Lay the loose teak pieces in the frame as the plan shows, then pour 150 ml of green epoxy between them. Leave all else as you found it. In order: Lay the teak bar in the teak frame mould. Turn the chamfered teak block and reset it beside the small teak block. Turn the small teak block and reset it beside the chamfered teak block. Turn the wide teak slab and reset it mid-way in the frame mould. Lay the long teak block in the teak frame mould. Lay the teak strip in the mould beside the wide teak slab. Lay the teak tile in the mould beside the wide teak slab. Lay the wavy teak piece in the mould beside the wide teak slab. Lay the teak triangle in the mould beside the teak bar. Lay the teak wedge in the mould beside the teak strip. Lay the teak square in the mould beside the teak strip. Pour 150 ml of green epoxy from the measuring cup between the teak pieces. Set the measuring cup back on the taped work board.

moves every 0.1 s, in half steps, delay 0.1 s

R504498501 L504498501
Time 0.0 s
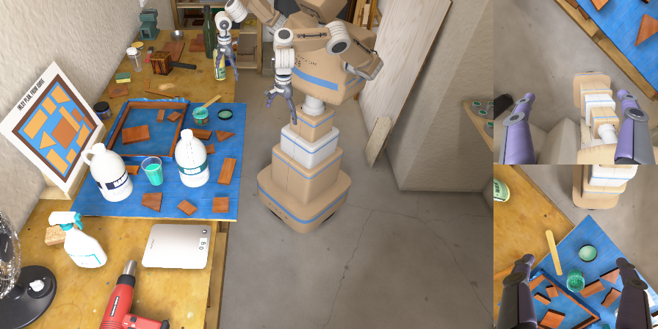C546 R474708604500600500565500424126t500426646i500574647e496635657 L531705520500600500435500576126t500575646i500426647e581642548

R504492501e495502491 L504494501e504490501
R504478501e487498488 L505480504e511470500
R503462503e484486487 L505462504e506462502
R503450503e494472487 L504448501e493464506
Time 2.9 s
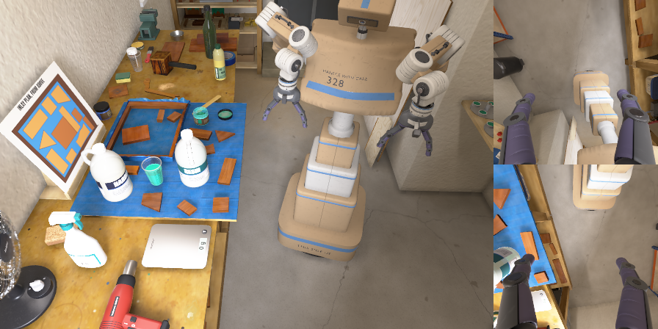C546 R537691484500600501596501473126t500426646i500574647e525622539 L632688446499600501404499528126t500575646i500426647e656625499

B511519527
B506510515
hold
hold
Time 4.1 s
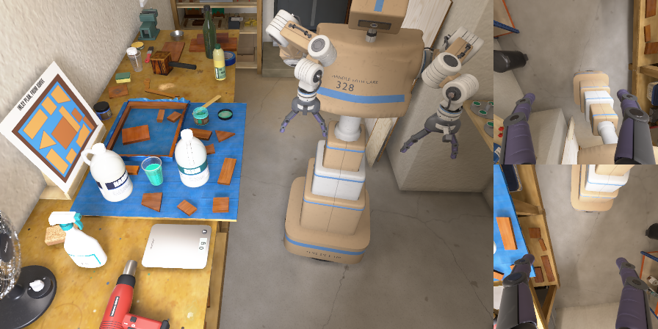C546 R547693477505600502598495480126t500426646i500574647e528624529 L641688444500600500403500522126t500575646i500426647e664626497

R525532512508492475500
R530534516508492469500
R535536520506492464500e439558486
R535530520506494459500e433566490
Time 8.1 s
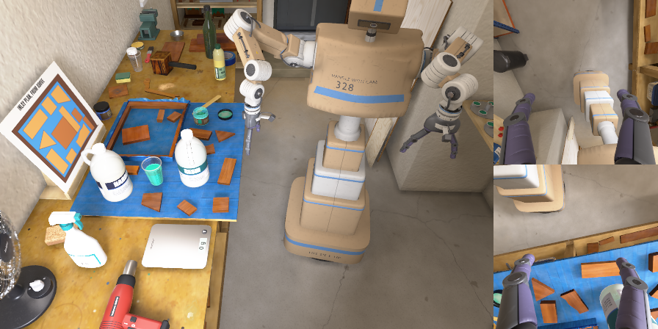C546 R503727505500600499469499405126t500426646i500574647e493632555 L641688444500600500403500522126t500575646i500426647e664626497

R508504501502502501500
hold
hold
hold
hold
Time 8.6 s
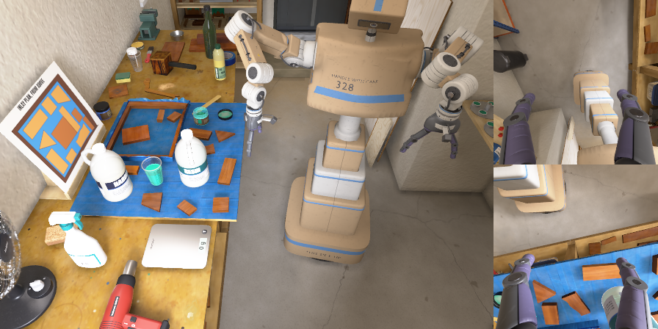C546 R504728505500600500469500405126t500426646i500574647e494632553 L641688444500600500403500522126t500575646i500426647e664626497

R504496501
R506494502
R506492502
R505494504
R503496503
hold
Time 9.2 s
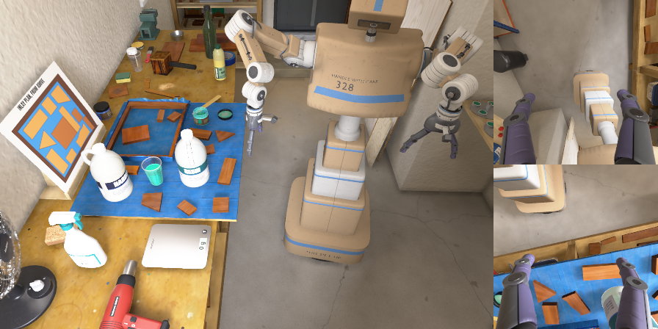C546 R504728505500600500469500405126t500426646i500574647e494632554 L641688444500600500403500522126t500575646i500426647e663626497

Rt500503500i500497500
R499498513500488500500t500505502i500493503
R494500526500474500500t500502500i500498500
R490502537500462500500t500504501i500493502
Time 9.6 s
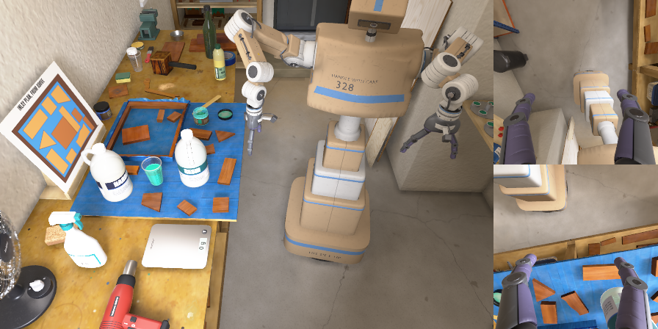C546 R503728507500600500477500403123t500429647i500569648e493632556 L641688444500600500403500522126t500575646i500426647e663626497

R486504546500454500500t500512503i500481504
R484504550500450500500t500500499i500501500
R485504552500446500500t500504501i500494501
R486502550499446502500t500493497i500511496
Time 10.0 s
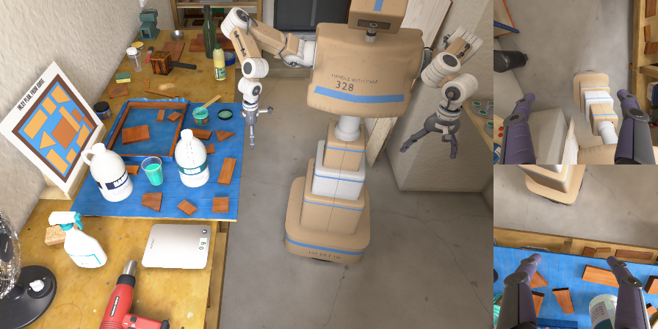C546 R500730517501600500514500401112t500434648i500562650e489633565 L641688444500600500403500522126t500575646i500426647e663626497

R484502550499448502500
R484502550502448501500t500495498i500508497
R485504552502446501500
R484504552502446501500
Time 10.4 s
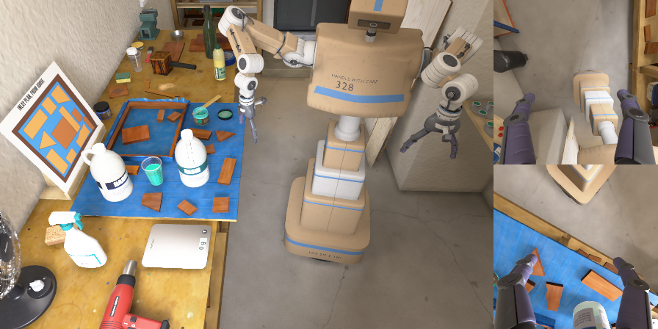C546 R496731528500600500551499414124t500429646i500570647e485637576 L641688444500600500403500522126t500575646i500426647e663626497

R484504552501448503500
R484502552499448502500
R485502552500446500500e500510548
R486504550502448501500e508498540
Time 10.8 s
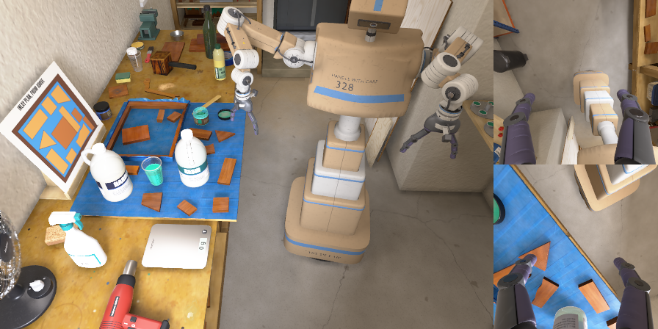C546 R493732537500600499577499436124t500429646i500570647e483641585 L641688444500600500403500522126t500575646i500426647e663626497

R484504550502448501500
R487502542502456501500
R490502537501464503500
R495502524499476502500
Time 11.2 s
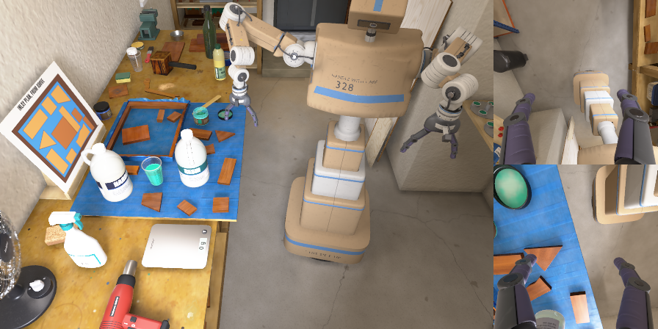C546 R489734547500600500595500469124t500429646i500570647e486641596 L641688444500600500403500522126t500575646i500426647e663626497

R498500514500488500500
R501498507502496501500
R501496503
hold
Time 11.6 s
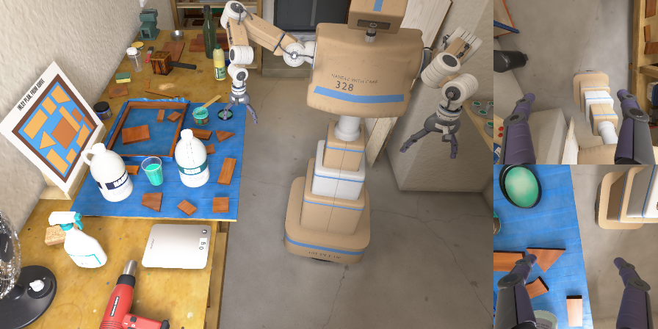C546 R489734549500600500597500475124t500429646i500570647e486640597 L641688444500600500403500522126t500575646i500426647e663626497

hold
hold
B504497500
B511489500
B520480501
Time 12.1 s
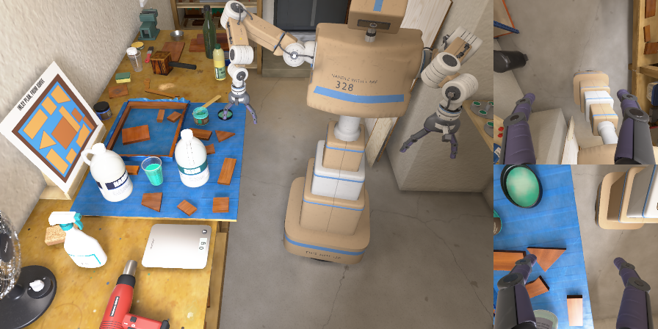C546 R487733548499600500597501475124t500429646i500570647e484640596 L640688443499600500403499522126t500575646i500426647e661626495

B528473501
B535466500
B540461500
B541460500
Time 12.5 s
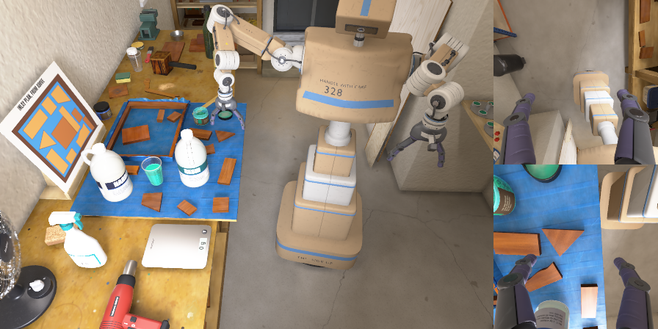C546 R470734536500600500597500475124t500429646i500570647e467640585 L623688432500600500403500522126t500575646i500426647e644626484

B541460500
B538463500
B534466500
B526474500
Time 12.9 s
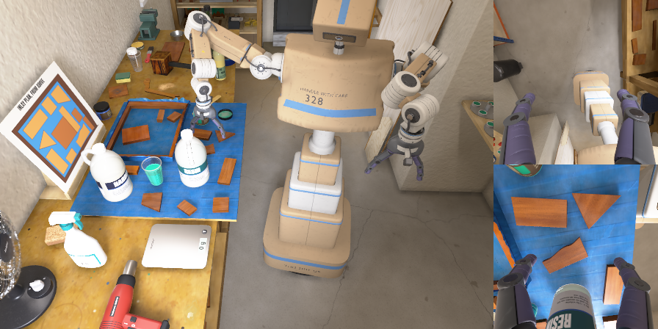C546 R450734524500600500597500475124t500429646i500570647e448640573 L603688419500600500403500522126t500575646i500426647e626626472

B518482500
B509491500
hold
hold
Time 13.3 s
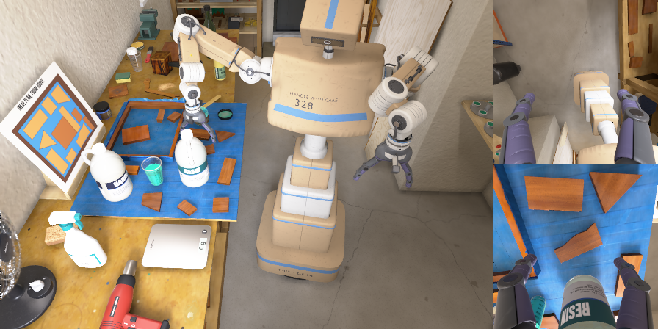C546 R445734520500600500597500475124t500429646i500570647e442640569 L598688416500600500403500522126t500575646i500426647e620625468

hold
hold
hold
hold
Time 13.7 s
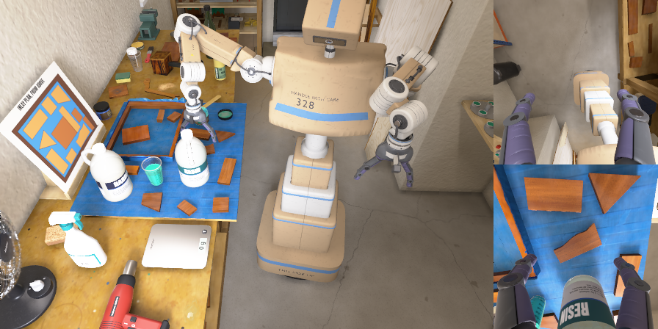C546 R445734520500600500597500475124t500429646i500570647e442640569 L597688416500600500403500522126t500575646i500426647e619626468

hold
R498494525
R493492549
R491492570
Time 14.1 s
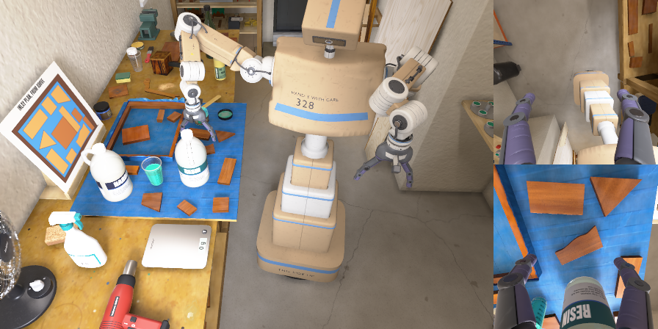C546 R444734525500600500597500475124t500429646i500570647e445638574 L598688416500600500403500522126t500575646i500426647e620626468

R489494582
R487502585
R490512584
R494520564
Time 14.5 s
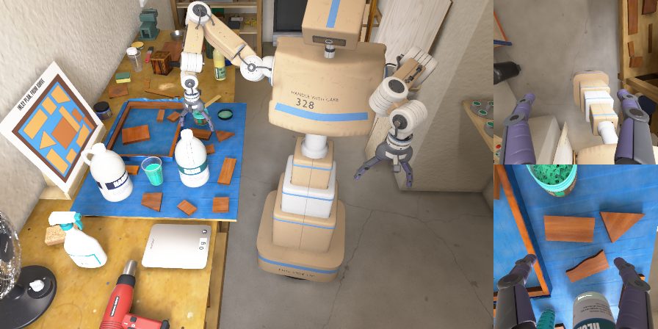C546 R441735542500600499597500475124t500429646i500570647e454635587 L598688416500600500403500522126t500575646i500426647e620626468

R495524545
R498518527
R499510513
R502502505
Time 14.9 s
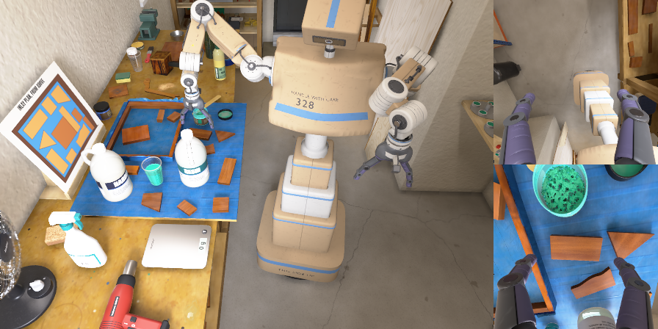C546 R440739548500600500597500475124t500429646i500570647e455636590 L598688416500600500403500522126t500575646i500426647e619626468

hold
hold
hold
hold
R504526501
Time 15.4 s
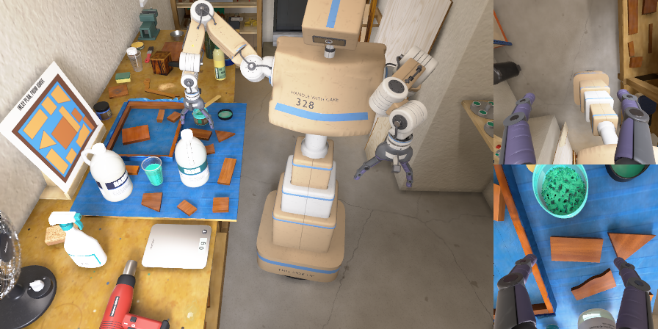C546 R440739549500600500597500475124t500429646i500570647e455636590 L598688416500600500403500522126t500575646i500426647e619626468

R504552500
R503554499
R502540501
R504528501
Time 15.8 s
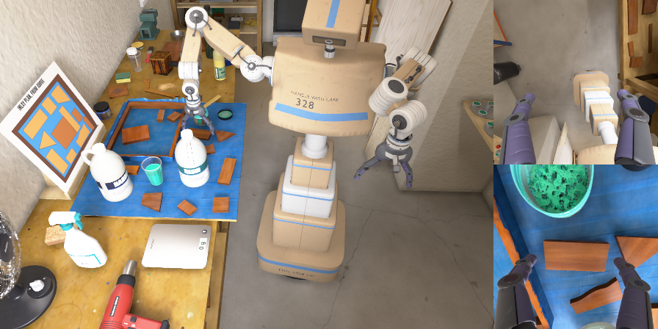C546 R440750548500600500597500475124t500429646i500570647e449642587 L597688416500600500403500522126t500575646i500426647e619626468

R504518501
R504512501
R501506503
hold
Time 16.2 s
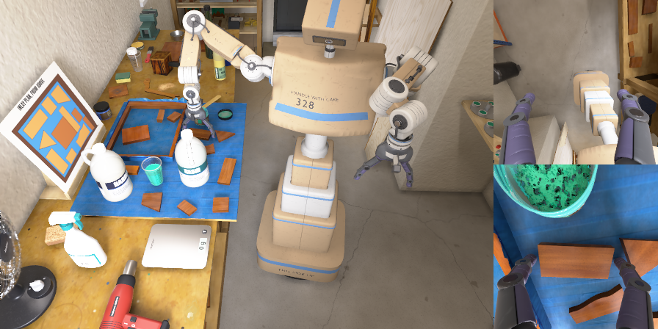C546 R440753548500600500597500475125t500429646i500571646e448644587 L598688416500600500403500522126t500575646i500426647e620626468

hold
R504504501
hold
Ri500499501
R504498501t500501501
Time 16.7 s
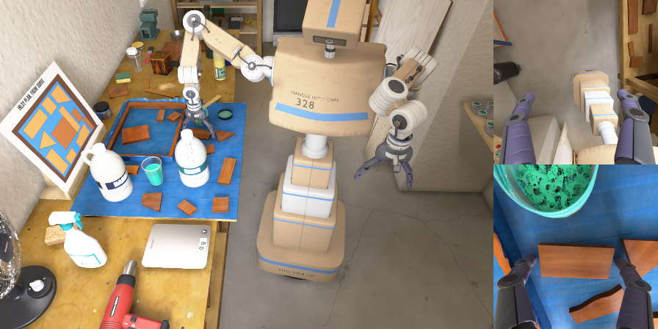C546 R440753548500600500597500475125t500429646i500571646e448644587 L598688416500600500403500522126t500575646i500426647e619626468

R503492503i500498501
R503490503
Ri500499500
hold
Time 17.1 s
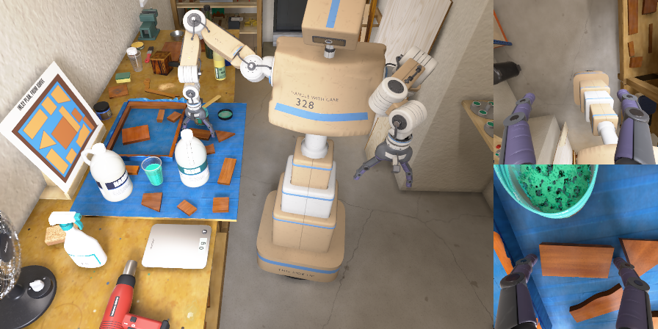C546 R440752549500600500597500475123t500430647i500569647e449643587 L598688416500600500403500522126t500575646i500426647e619626468

Rt500500499i500501499
hold
R502498501i500501500
Rt500499500
hold
Rt500506500i500495500
Rt500506500
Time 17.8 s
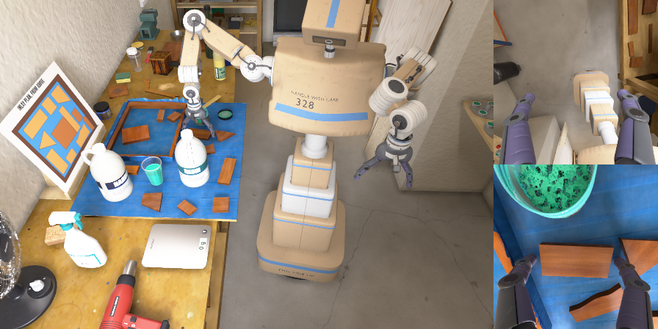C546 R440752549500600500597500475121t500431646i500569647e449643587 L598688416500600500403500522126t500575646i500426647e620626468

Ri500496500
Rt500502500i500496500
Rt500502500i500495500
Rt500502500
Rt500503500i500496500
Rt500501501i500496501
Rt500508502i500486502
Rt500515502i500477502
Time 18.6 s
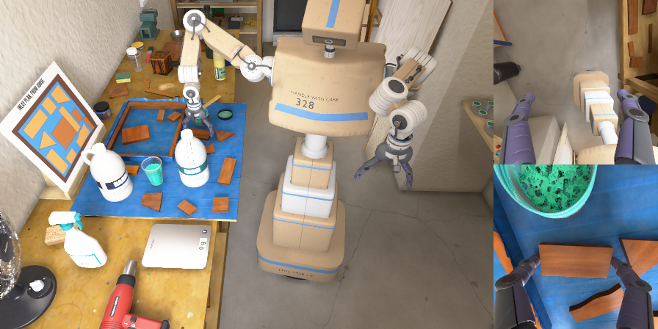C546 R440752549500600500597500475106t500437647i500560647e449643587 L598688416500600500403500522126t500575646i500426647e620626468

R502496501t500517502i500475501
R502488501t500518501i500474500
R504476501
R503462503
R503450503
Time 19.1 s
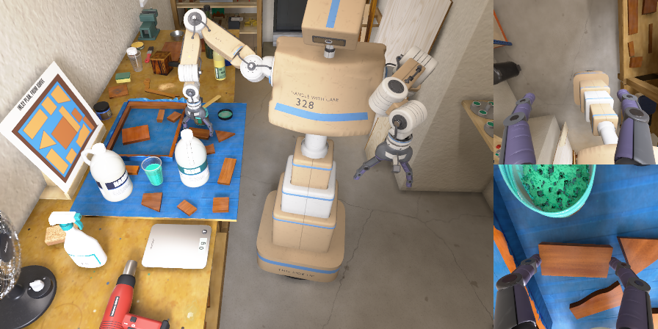C546 R440750548500600500597500475104t500439646i500559647e450642587 L597688416500600500403500522126t500575646i500426647e620626468

R502442501500498500500
R496440499500496500500
R476442486500494500500
R451450472500492500500
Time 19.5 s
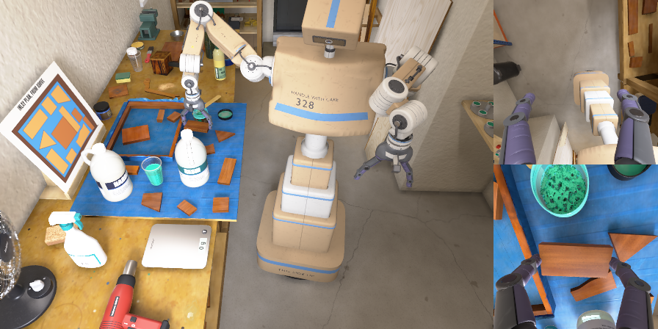C546 R439737548500600500597500477104t500439646i500559647e456634589 L598688416500600500403500522126t500575646i500426647e619626468

R433466458500492500500
R422482453500492500500
R420492453500492500500
R420496453499490502500
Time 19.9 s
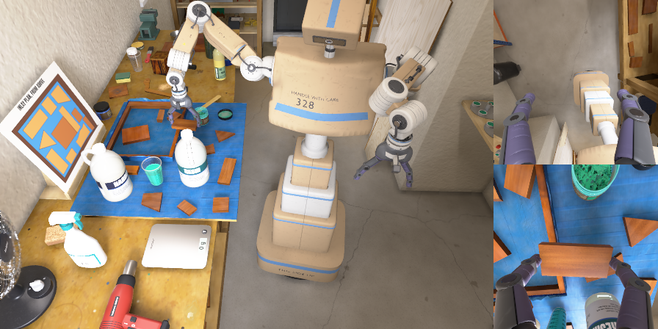C546 R424732539500600500598500482104t500439646i500559647e448636579 L597688416500600500403500522126t500575646i500426647e619626468

R424498454499490502500
R422502453499492502500
R420510453499492502500
R425520455499492502500
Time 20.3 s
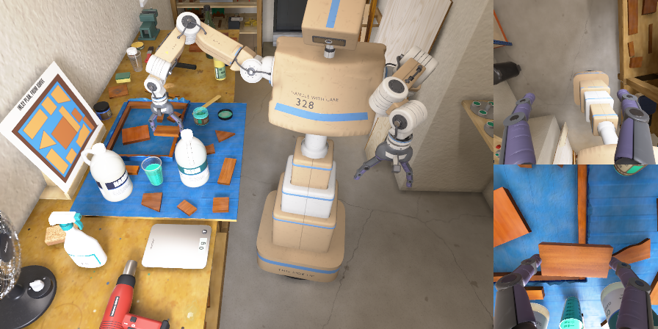C546 R407732528501600500599499489104t500439646i500559647e440642564 L598688416500600500403500522126t500575646i500426647e620626468

R439526465499492504500
R458524477499494504500
R475516488
R489508496
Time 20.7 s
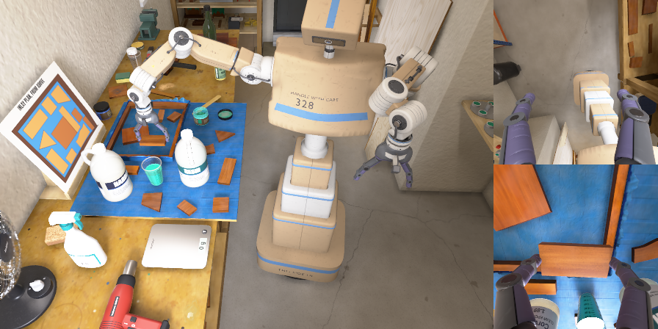C546 R394738521501600500600499494104t500439646i500559647e437647552 L597688416500600500403500522126t500575646i500426647e620626468

R498500499
hold
L503500503
hold
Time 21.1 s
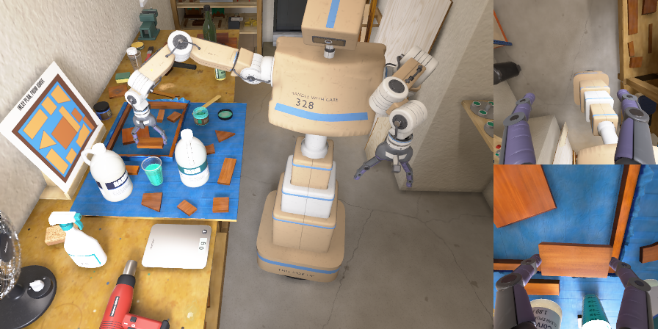C546 R393739521500600500600500494104t500439646i500559647e437647552 L598688416500600500403500522126t500575646i500426647e620626468

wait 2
R503496503
R503508503
R500528504500498500500
R500540504
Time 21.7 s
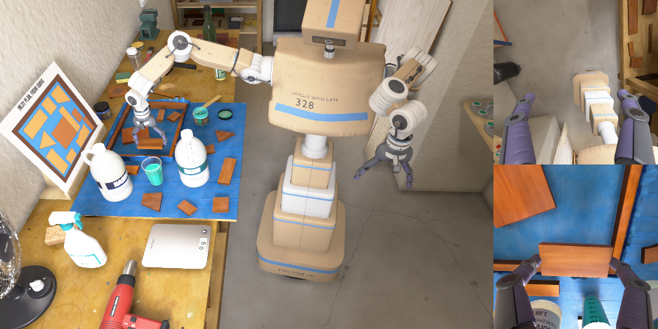C546 R393742521500600500600500495104t500439646i500559647e436649551 L598688416500600500403500522126t500575646i500426647e620626468

R503540503
R505532504
R505522504
R504512501
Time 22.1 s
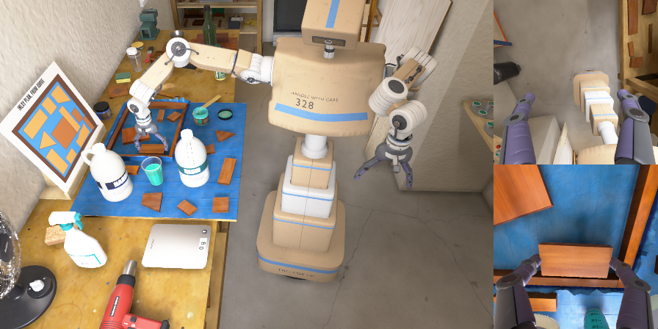C546 R393750521500600500600500495104t500439646i500559647e435654551 L597688416500600500403500522126t500575646i500426647e620626468

R504506501
hold
hold
hold
hold
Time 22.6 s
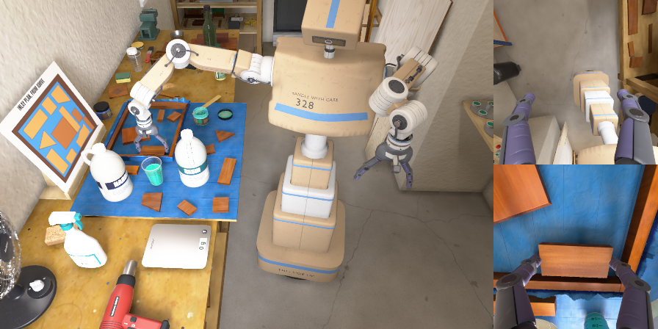C546 R393751521500600500600500495104t500439646i500559647e434655550 L597688416500600500403500522126t500575646i500426647e620626468

hold
R504496506
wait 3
Rt500509501i500486501
Rt500501500i500500501
Rt500498500i500502500
Rt500496500i500504500
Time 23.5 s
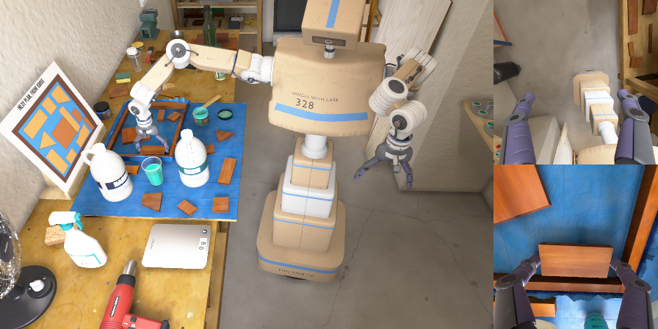C546 R393751521500600500600500495107t500438646i500561647e434655551 L597688416500600500403500522126t500575646i500426647e620626468

Rt500496500i500503500
Rt500497500
Rt500499500i500502500
hold
R503492503500500496500
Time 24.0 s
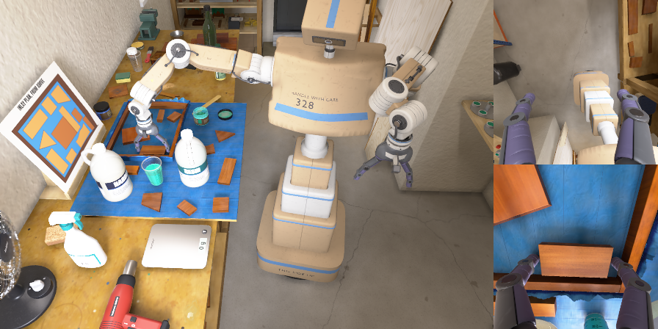C546 R393751521500600500600500495116t500433646i500565647e434655551 L597688416500600500403500522126t500575646i500426647e620626468

R501486503500500485500
R499482502500500478500
R499482502499500476500
R504484501499500482500
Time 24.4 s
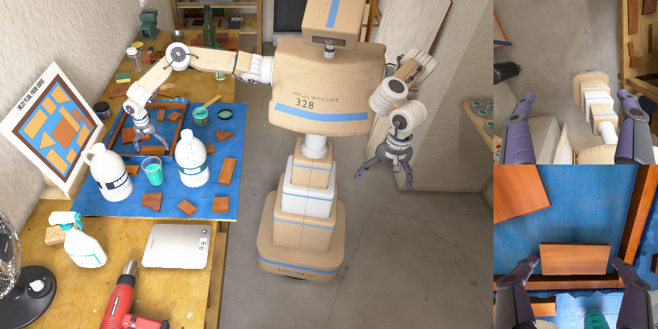C546 R392749521512599500599488495116t500433646i500566647e435656542 L597688416500600500403500522126t500575646i500426647e620626468

R511490500499500491500
R517494500
R520496504
R517496505
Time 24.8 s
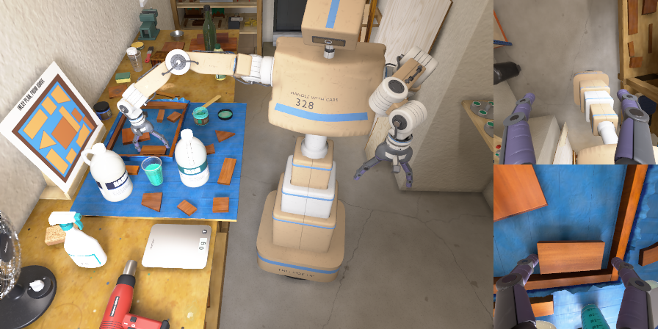C546 R394748521518598499598482495116t500433646i500566647e435656541 L597688416500600500403500522126t500575646i500426647e620626468

R512496503
R506490502
R501480503
R501470503500500504500
